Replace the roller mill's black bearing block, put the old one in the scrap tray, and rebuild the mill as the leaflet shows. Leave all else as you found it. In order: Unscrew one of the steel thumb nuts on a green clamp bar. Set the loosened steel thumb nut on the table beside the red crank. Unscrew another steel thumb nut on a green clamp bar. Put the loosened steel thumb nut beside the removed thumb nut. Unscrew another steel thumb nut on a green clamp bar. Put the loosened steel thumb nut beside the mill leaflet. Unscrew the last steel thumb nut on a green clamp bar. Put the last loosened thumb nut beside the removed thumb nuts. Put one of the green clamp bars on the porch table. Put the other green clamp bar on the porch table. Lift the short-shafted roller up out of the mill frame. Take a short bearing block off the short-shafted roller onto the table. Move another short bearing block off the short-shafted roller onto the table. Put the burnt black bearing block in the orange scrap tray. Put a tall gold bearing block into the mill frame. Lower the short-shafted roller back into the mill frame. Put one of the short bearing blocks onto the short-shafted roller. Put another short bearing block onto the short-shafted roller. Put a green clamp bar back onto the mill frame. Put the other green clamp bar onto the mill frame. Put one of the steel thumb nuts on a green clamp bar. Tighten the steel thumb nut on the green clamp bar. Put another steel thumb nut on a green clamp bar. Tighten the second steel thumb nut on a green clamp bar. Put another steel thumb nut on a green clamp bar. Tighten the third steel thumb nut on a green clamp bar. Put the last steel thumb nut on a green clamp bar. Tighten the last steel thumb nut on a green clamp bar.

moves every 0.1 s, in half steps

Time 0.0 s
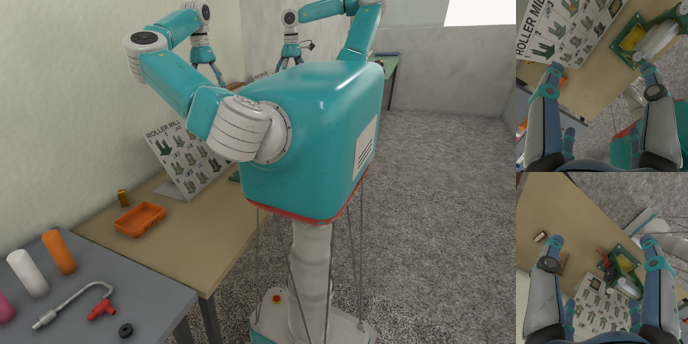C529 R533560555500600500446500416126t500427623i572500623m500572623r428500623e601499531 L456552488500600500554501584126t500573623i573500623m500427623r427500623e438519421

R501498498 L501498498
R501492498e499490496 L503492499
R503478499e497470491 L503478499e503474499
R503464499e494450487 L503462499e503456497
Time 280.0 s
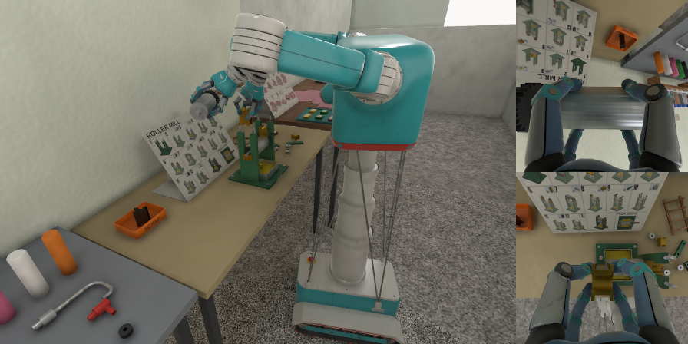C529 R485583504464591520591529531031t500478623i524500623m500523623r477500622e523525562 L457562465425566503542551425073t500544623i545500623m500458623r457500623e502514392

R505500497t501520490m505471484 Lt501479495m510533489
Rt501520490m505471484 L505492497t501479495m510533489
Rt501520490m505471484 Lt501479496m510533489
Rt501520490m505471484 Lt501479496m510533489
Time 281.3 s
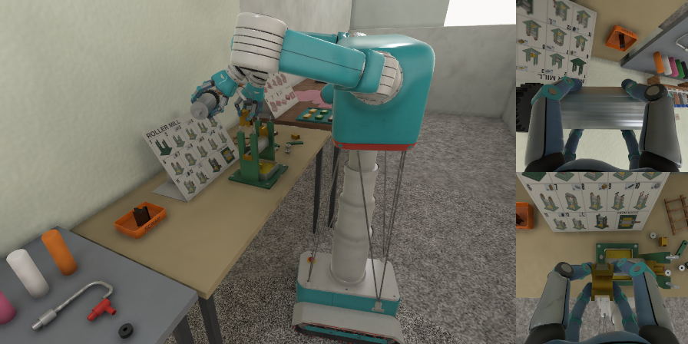C529 R485583503464591520590528532031t500478623i524500623m500523623r477500622e523526562 L458562465425566503542551425073t500544623i545500623m500458623r457500623e502514392

R503504499t501520490m505471484r526501485 Lt501479495m510533489
R504506499t501520490m505471484r526501485 Lt501479496m510533489
R504506499t501520490m505471484r526501485 Lt501479496m510533489
R504506499t501520490m505471484r526501485 Lt501479496m510533489
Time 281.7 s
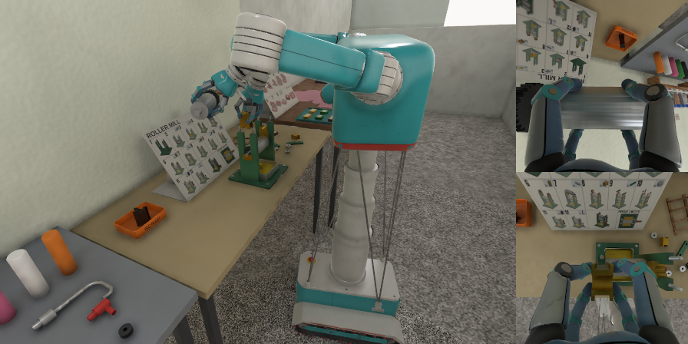C529 R485586503465591520590528533031t500478623i524500623m500523623r477500622e522527561 L458562465425566503542551425073t500544623i545500623m500458623r457500623e502514392

R504508499t501520490m505471484r526501485 Lt501479496m510533489
R504508499t501520490m505471484r526501485 Lt501479496m510533489
R504506499t501520490m505471484r526501485 Lt501479495m510533489
R504506499t501520490m505471484r526501485 Lt501479495m510533489
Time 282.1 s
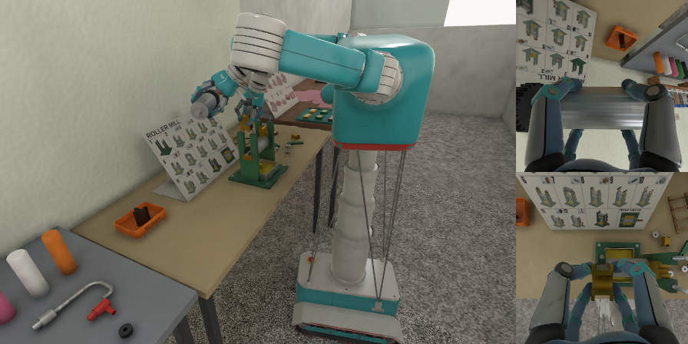C529 R485588503465591520590528533031t500478623i524500623m500523623r477500622e522528561 L458562465425566503542551425073t500544623i545500623m500458623r457500623e502514392

R504506499t501520490m505471483r526501485 Lt501479496m510533489
R504506499t501520490m505471483r526501485 Lt501479496m510533489
R504504499t501520490m505471483r526501485 Lt501479496m510533489
R504502499t501520490m505471483r526501485 Lt501479496m510533489
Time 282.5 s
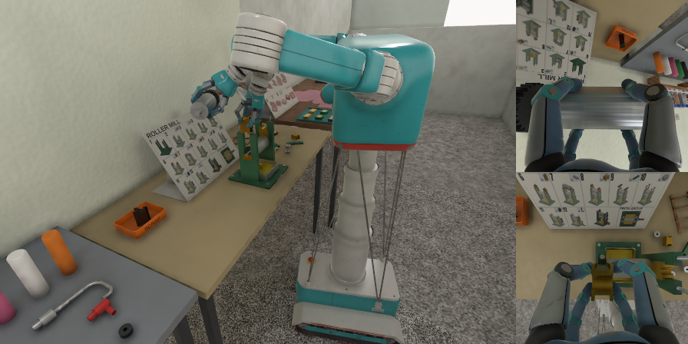C529 R485590503465591520590528533031t500478623i524500623m500523623r477500622e522529561 L458562465425566503542551425073t500544623i545500623m500458623r457500623e502514392

R504500499t501520490m505471483r526501485 Lt501479496m510533489
R504500499t501520490m505471483r526501485 Lt501479495m510533489
R504500499t501520490m505471483r526501485 Lt501479495m510533489
R504502499t501520490m505471483r526501485 Lt501479496m510533489
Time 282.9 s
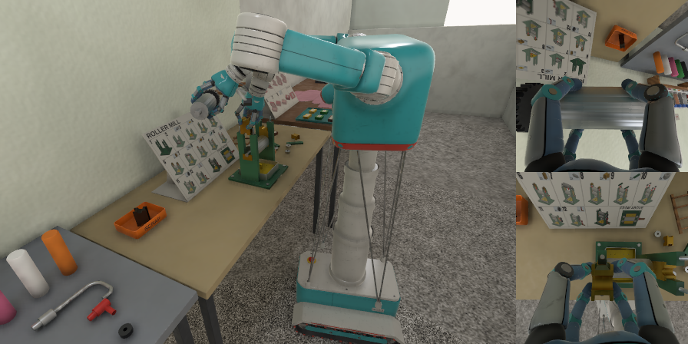C529 R485591503465591520590528533031t500478623i524500623m500523623r477500622e522530561 L458562465425566503542551425073t500544623i545500623m500458623r457500623e502514392

R504502499t501520490m505471483r526501485 Lt501479496m510533489
R504502499t501520490m505471483r526501485 Lt501479496m510533489
R504502499t501520490m505471483r526501485 Lt501479496m510533489
R504500499t501520490m505471483r526501485 Lt501479496m510533489
